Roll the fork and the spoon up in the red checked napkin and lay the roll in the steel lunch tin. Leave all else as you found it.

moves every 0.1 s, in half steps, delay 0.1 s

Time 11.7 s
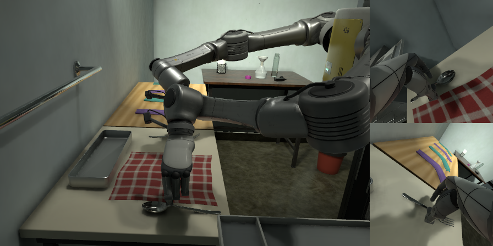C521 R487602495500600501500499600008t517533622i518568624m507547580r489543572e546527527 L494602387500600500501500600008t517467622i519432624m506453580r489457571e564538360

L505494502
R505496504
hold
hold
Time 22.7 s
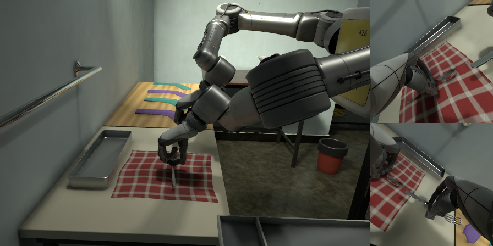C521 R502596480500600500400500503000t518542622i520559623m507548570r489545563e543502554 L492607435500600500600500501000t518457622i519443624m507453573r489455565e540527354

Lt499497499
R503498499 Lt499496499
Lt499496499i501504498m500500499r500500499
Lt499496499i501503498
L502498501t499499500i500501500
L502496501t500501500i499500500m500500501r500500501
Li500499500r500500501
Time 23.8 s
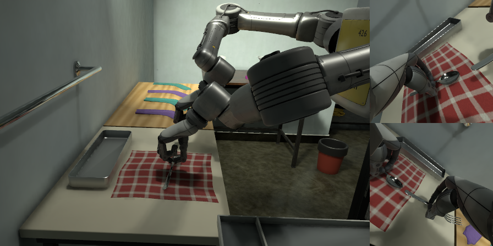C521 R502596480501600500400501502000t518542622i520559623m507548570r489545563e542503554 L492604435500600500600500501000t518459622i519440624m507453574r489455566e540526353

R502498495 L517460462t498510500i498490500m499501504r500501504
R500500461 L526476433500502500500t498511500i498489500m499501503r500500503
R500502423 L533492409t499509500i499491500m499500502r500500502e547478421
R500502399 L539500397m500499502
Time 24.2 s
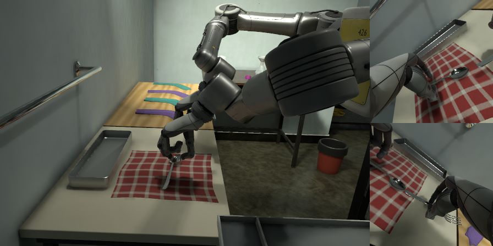C521 R502596474501600499400501502000t518542622i520559623m507548570r489545563e541503552 L496597425499600500600501500013t516470622i518428624m507454578r489456570e544520345

R499502392 L539500395501502498500
R501504388 L540500399
R501504386 L539500401500502500500e574478426
R500502385 L537500405e571474436
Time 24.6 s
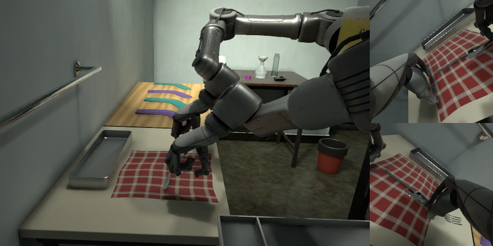C521 R501597451501600500400501502000t518543622i520559623m507548570r489545563e534507532 L504597403500600500600500499019t516474622i517424624m507453580r489456571e558516326

R500506390499500502500 L535500408e572474443
R501516412 L532500416498502499500e570478448
R502530442 L529500427e560476459
R501536474 L519498458e537486477
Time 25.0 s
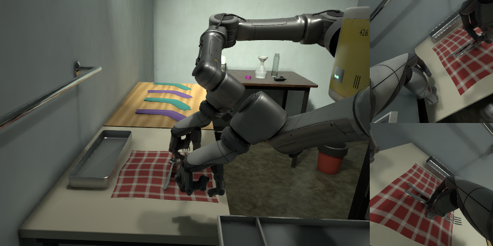C521 R501600429501600500400501502000t518543622i520559623m507548570r489545563e532512510 L511598383500600500600500497019t516474622i517424624m507453580r489456571e575510313

R501536494 L508498488e510494493
R501532503 L501500503501500498500
R501528503
R504518502 L502500501500500500500
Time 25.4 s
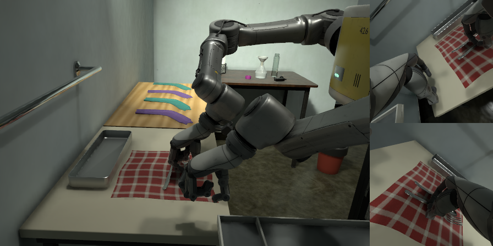C521 R501608427501600500400501502000t518543622i520559623m507548570r489545563e533518505 L512598380500600500600500497019t516474622i517424624m507453580r489456571e579508310

R502502501
hold
L502498501
Rt501504499i500498500
R504500502t500501500i500499500
R505500502t500499500i500501500
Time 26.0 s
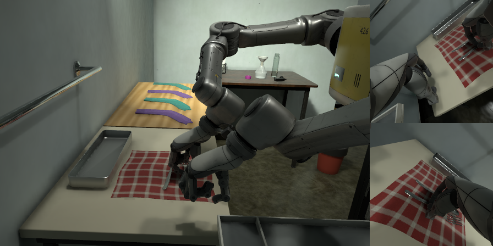C521 R501609427500600500400500502000t518542622i520558623m507548570r489545563e533519505 L512598380500600500600500497019t516474622i517424624m507453580r489456571e580508310

R505500502
R508496502t500499500i500502500
R510478502t500498500
R513456506t500496500i500504500
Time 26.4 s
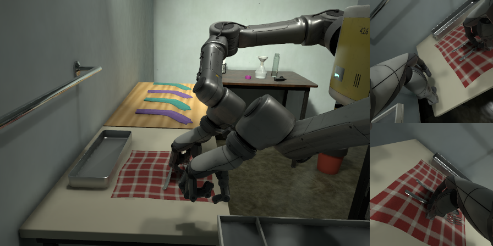C521 R502609427500600500400500502000t518541622i520559623m507548570r489545563e533519505 L512598380500600500600500497019t516474622i517424624m507453580r489456571e580508310

R522450523t499493500i499507500m500499503r500499503
R535460544t498491500i498510500m500499506r500499505 L505498509
R543476570t498489500i498511501m500500507r500499506 L512500536
R549492591t498491500i498509500m500500506r500499505 L518502567
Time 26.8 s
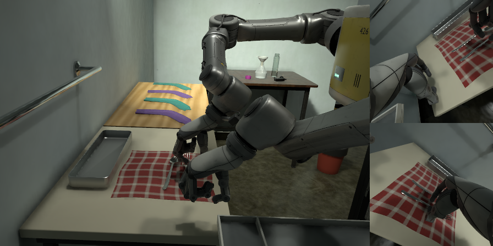C521 R506601431500600499400500502006t517535622i519567623m507547573r489544566e532512511 L513598380500600500600500497019t516474622i517424624m507453580r489456571e579508310

R553502601i499505500 L524506588
R553506597m500500502 L525510590e438540544
R544522577m500500501 L521526574
R530540554 L515542549
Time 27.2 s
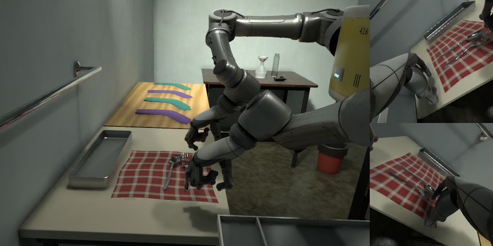C521 R516600451499600499400500502019t516526622i517575623m507547579r489543571e533509527 L517600396500600500600500497019t516474622i517424624m507453580r489456571e569516317

R516542527 L510544522
R508536510 L504536506
R504526502 L502524501
R502518501 L502516501
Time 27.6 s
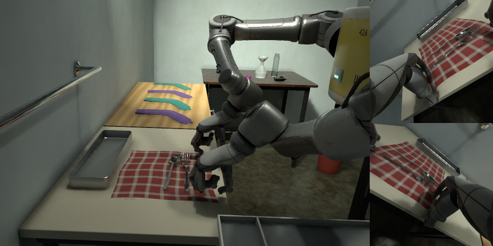C521 R520608458500600499400500502019t516526622i517575623m507547580r489543571e534514532 L518608402500600500600500497019t516474622i517424624m507453580r489456571e565524322

R501510503 L502508501
hold
Ri500501501
hold
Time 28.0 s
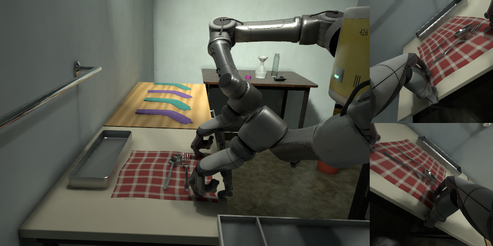C521 R520611458500600499400500502019t516526622i517575623m507547580r489543571e534516532 L518611402500600500600500497019t516474622i517425623m507453580r489456571e565526322

Rt500502500i500500501 Lt500498500i500501500
R504500502t501505500i500497501 Lt501495500i500505500
Lt501495500
Rt501505500i501496501 Lt501495500
Rt501504500i501496501 Lt501495500i501504501
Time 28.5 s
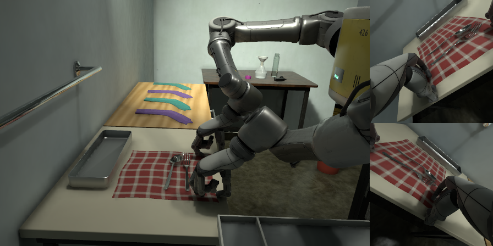C521 R520611458500600500400500502013t516530622i518572623m507547580r489543571e534516532 L518611402500600500600500497012t516470622i518429623m507453580r489456571e565526322

R502500501t500504500i500496500 L504500502t501495500
Rt501504500i500496500 Lt501495500i501504501
Rt501504500i500496500 L502502501t501495500i500505500
Rt501504501 Lt501495500
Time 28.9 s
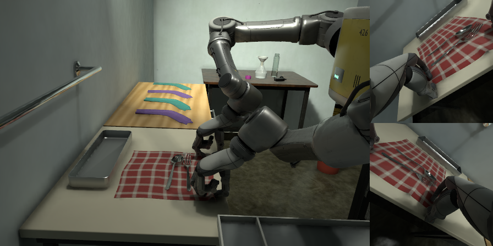C521 R520611458500600500400500502006t517535622i518568623m507547580r489543571e534516532 L518611403500600500600500497004t517464622i519433623m507453580r489456571e565526322

Rt500504500i500496501 Lt501495500i500504500
Rt501505500 Lt501495500i500504501
Rt501505500i501496501 L504502502t501495500
Rt501505500i501496500 Lt501495500i500504501
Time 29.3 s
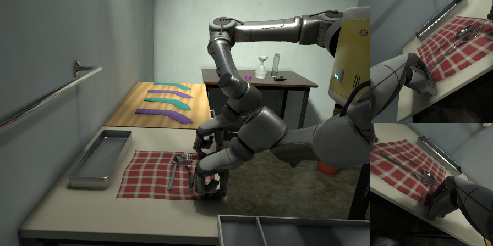C521 R520610458500600500400500502000t518540622i519563623m507547580r489543571e534516532 L518611403500600500600500497000t518457622i519439623m507453580r489456571e565526322

Rt501505500i501496500 Lt501495500i501504501
Rt501505500i500496500 Lt501495500
Rt501505500i500496500 Lt500498499i500501500
R501500503t500501500i499500500 Lt501492496i501507496m500500499r500500499
Rt501507497i501494497m500500499 L502504501t502486493i502513493m500500496r500500497
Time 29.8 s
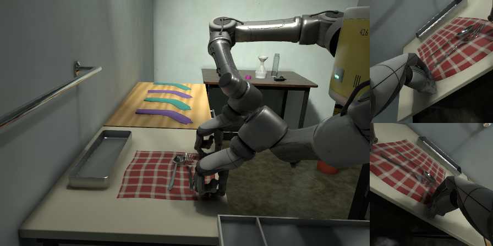C521 R520610458500600500400500502000t519544623i519560624m507547580r489543571e534515532 L518610403500600501600500497000t519456624i519440624m507453580r489456571e565526322

Rt501513494i502488494m500500497r500500497 Lt502483492i503516492
Rt502517492i503484492m500500496 Lt502483493m500500497r500500497
Rt502516492i503485492r500500497 Lt502483493i503515493m500500497r500500497
Rt502516493m500500497r500500497 Lt502483493m500500497r500500497
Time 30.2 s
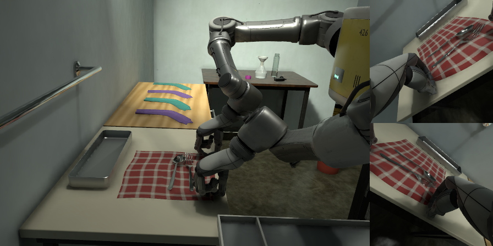C521 R520610458500600500400500502000t519545623i520559623m507547577r489543568e534516532 L518611403500600500600500497000t519455623i519441623m507453576r489456568e565526322

Rt502516493m500500497r500500497 Lt502483492m500500497r500499497
Rt502516493m500500497r500500497 Lt502483492m500500497r500499497
Rt502516493m500500497r500501497 Lt502483492m500500497r500499497
Rt502516493m500500497r500501497 Lt502483492m500500497r500499497
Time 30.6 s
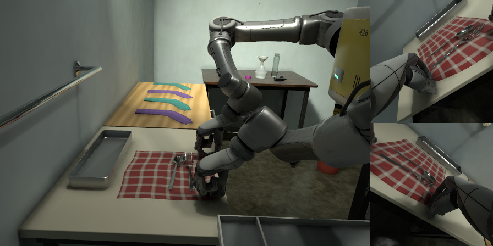C521 R520610458500600500400500502000t519545623i519559623m507547573r489543565e534516532 L518611403500600500600500497000t519455623i519441623m507453572r489456564e565526322

Rt502516493m500500497r500501497 Lt502483492m500499497
Rt502516493m500501497r500501498 Lt502483492r500499498
Rt502516493 Lt502483492r500499499
Rt502516493r500502499 Lt502483492
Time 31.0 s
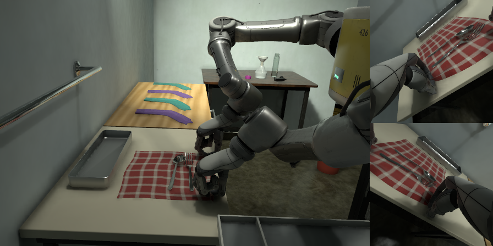C521 R520610458500600500400500502000t519545623i519559623m507547569r489545561e534515532 L518611403500600500600500497000t519455623i519441623m507452568r489454561e565526322

Rt502516493m500501499 Lt502483492
Rt502516493 Lt502483492
R504498502t502515492 L504500500t502483492
R510490502t502516492 L511492501t502483492
R516482503t502515493 L518482499t502483492
